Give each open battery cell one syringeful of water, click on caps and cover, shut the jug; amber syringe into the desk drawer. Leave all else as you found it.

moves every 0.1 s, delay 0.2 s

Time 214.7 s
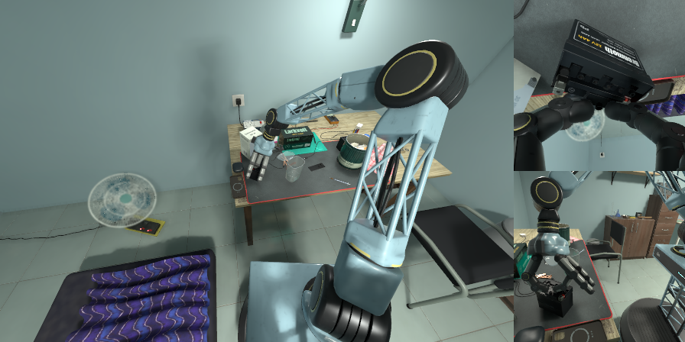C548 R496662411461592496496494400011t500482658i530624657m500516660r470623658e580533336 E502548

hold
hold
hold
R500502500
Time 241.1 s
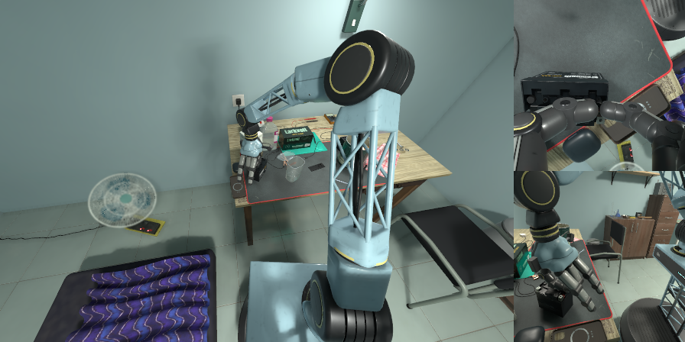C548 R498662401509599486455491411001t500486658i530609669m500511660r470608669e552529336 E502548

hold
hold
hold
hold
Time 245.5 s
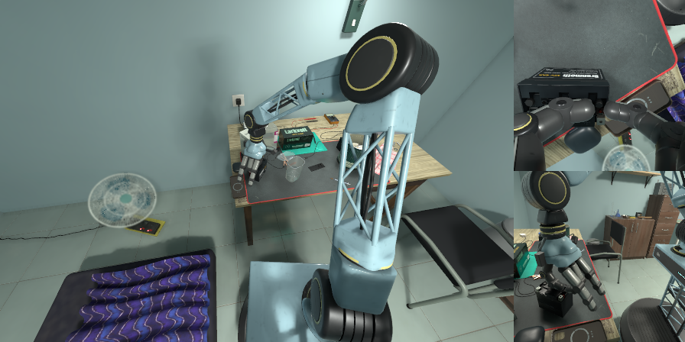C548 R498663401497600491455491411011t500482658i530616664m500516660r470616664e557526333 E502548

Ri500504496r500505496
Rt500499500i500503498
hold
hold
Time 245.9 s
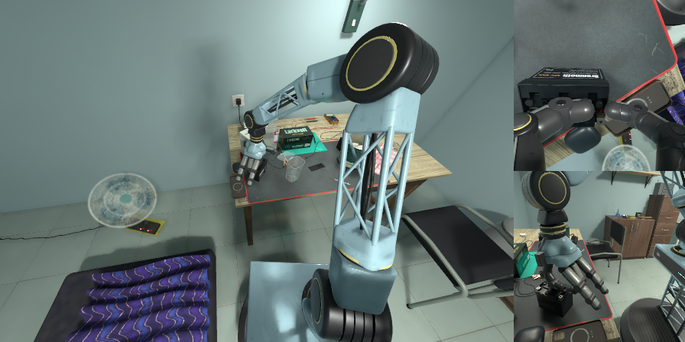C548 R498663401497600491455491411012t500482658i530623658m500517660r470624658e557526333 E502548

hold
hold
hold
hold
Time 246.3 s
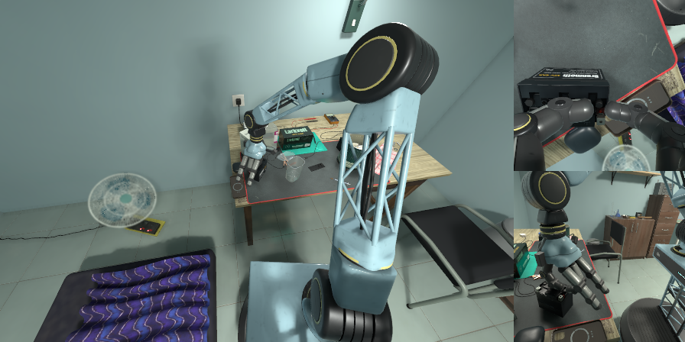C548 R498663401497600491455491411012t500481658i530625657m500517660r470624657e557526333 E502548

hold
R499496498
R497493495499500501500
R495494492498500502500
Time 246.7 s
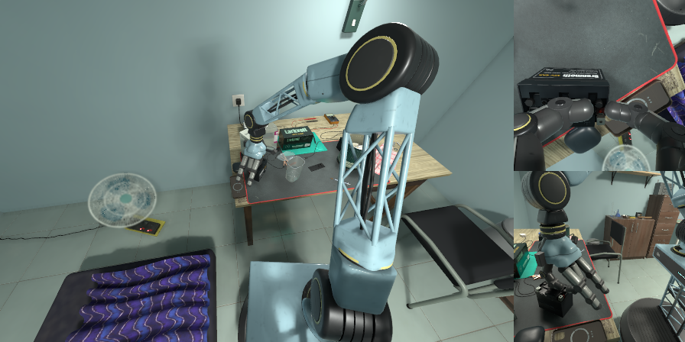C548 R498663401497600491455491411012t500481658i530625657m500517660r470624657e557526332 E502548

R495498492498500502500
R496501494
R498502497
R500503500
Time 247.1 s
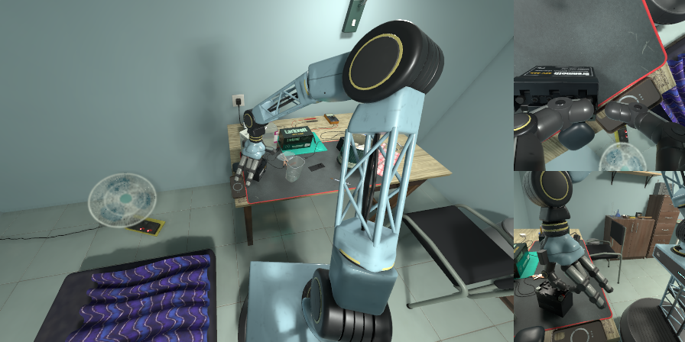C548 R496662398495599489455488411012t500481658i530625657m500517660r470624657e558525331 E502548

hold
R501501500
R502501499
hold
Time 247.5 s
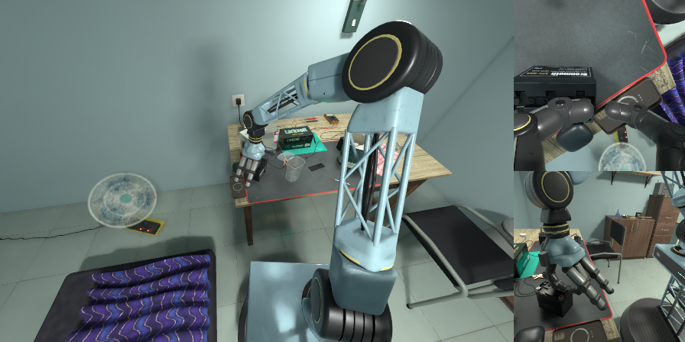C548 R496662398495599489455488411012t500481658i530625657m500517660r470624657e558526332 E502548

R502501499
R501502499
R501503499
R500504500
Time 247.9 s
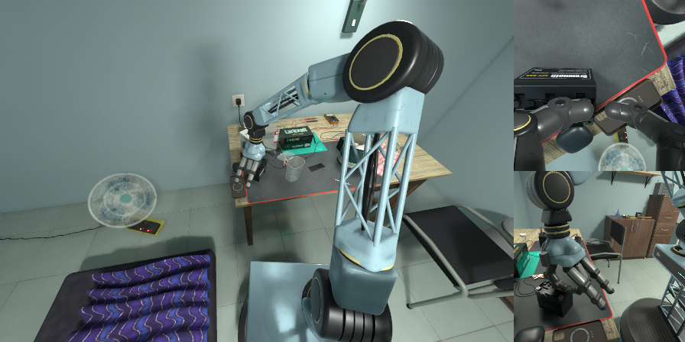C548 R497663397495599489455488411012t500481658i530625657m500517660r470624657e558526332 E502548

R500506500
R500508500
R500509499
hold
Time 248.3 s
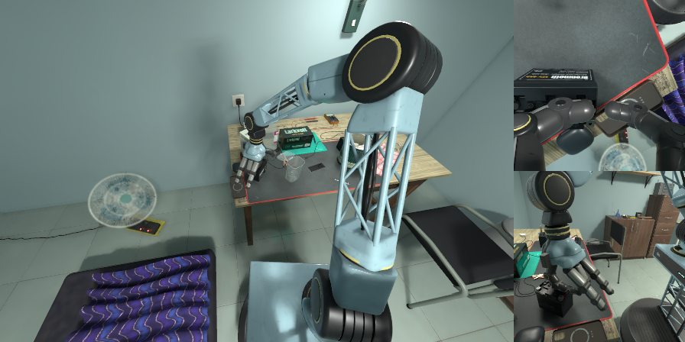C548 R497664398495599490455489411011t500482656i530625657m500517660r470624657e558526332 E502548

hold
Rt500497504
Rt500497505
Rt500496505
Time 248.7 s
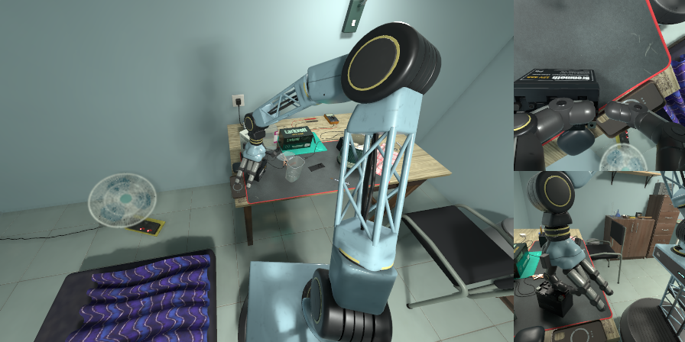C548 R497664398495599490455489411010t500483655i530625657m500517660r470624657e558526332 E502548

Rt500496506
Rt500495506
R499503498t500495507
R499497499
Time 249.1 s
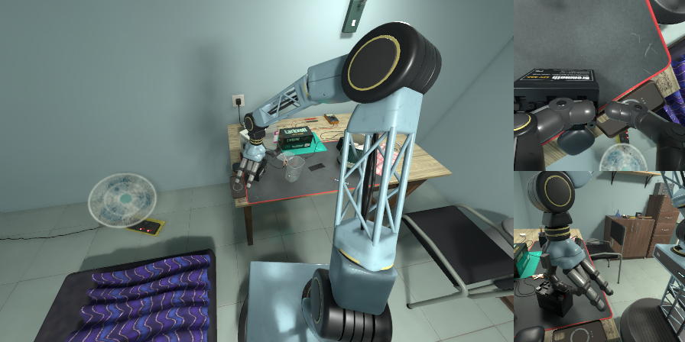C548 R497664398495599490455489411010t500483655i530625657m500517660r470624657e558526332 E502548

R499492502498500498500t500495506
R499489507498500495500
R498488509498500493500t500499500
R498489509499499493500t500502497
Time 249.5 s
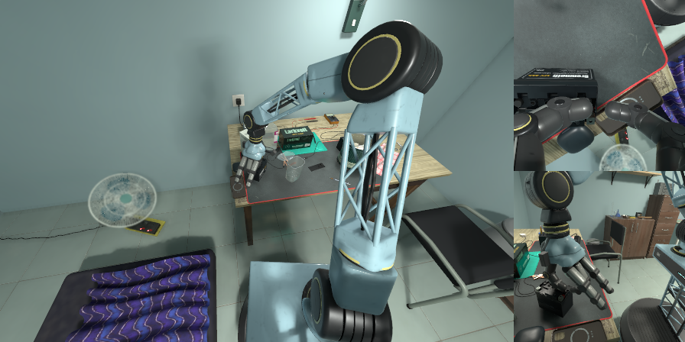C548 R497661399498599489455489411015t500479662i530625657m500517660r470624657e557526332 E502548

R499493507500499495500t500503496
R499496504500500497500
hold
R500500500
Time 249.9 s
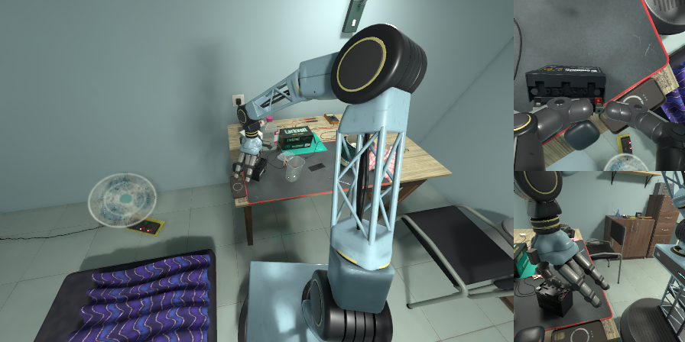C548 R496658401505599488455492411013t500481658i530625657m500517660r470624657e553527333 E502548

hold
hold
hold
R501504495500500504500
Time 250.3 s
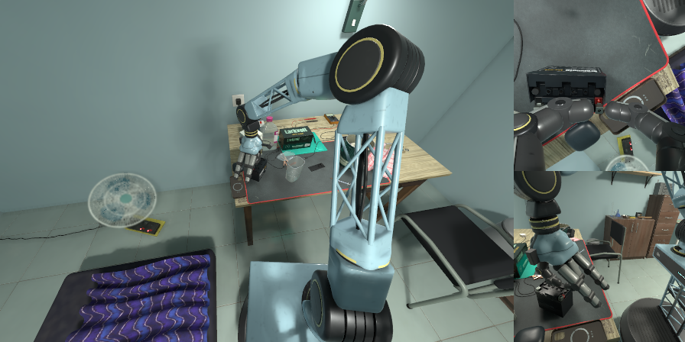C548 R496658401506599488454492411012t500481658i530625657m500517660r470624657e553527333 E502548

R501508490501500507500
R502509488501501508500
R501507489501501507500
R501506494500501505500
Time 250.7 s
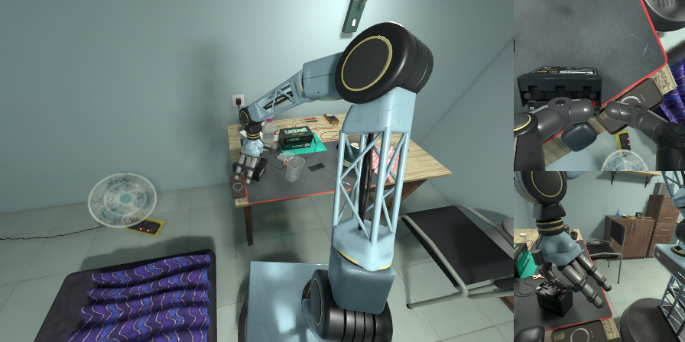C548 R496661399499599489455489411012t500481658i530625657m500517660r470624657e556526332 E502548

R501505497500500503500
R499504500
R500504500
R500505500
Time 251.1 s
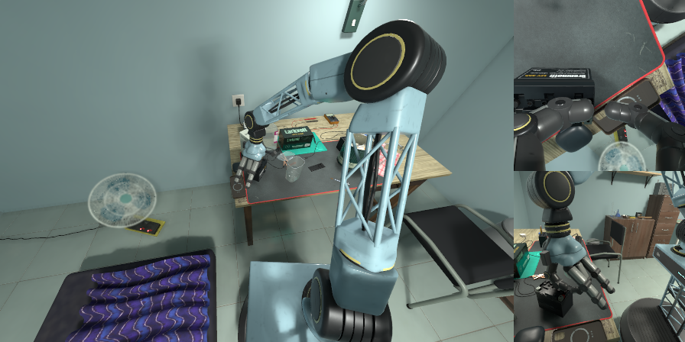C548 R496663397494599489455488412012t500481658i530625657m500517660r470624657e559526331 E502548

R500506500
R500507499
R500509499
hold
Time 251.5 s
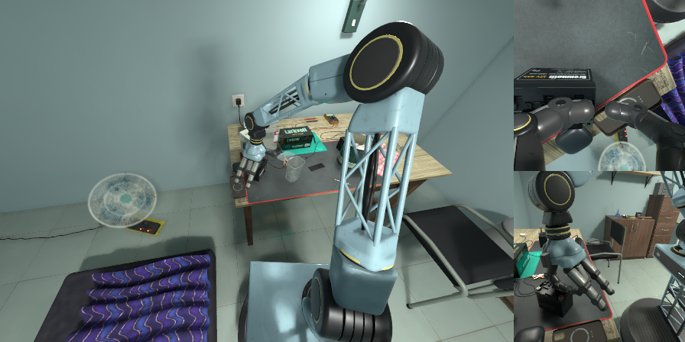C548 R496664397494599490455488412011t500482656i530625657m500517660r470624657e559526332 E502548

Rt500498504
Rt500497505
Rt500496506
hold
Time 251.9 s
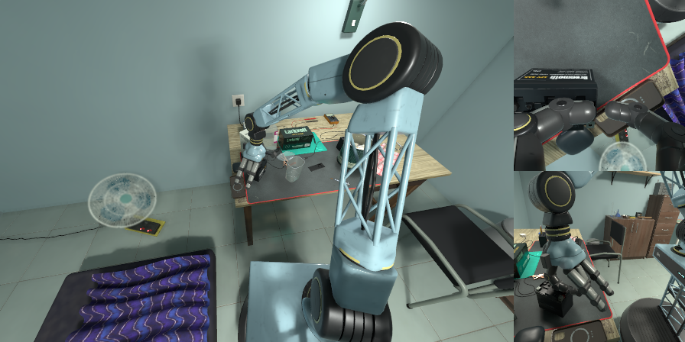C548 R496664398494599490455489412010t500483655i530625657m500517660r470624657e558526332 E502548

R499501498t500496503m500499499
R500489499t500498504
R501474504t500498504
R503459511t500500501
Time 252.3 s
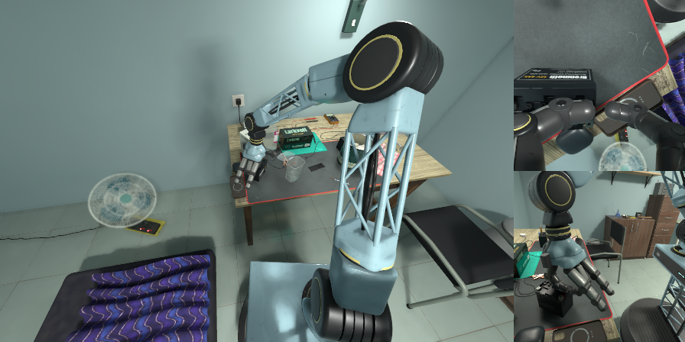C548 R496663397494599489455488412011t500481657i530625657m500516660r470624657e559525331 E502548

R505451520
R509450530t500501499
R513451539500502500500
R517455545500505499500
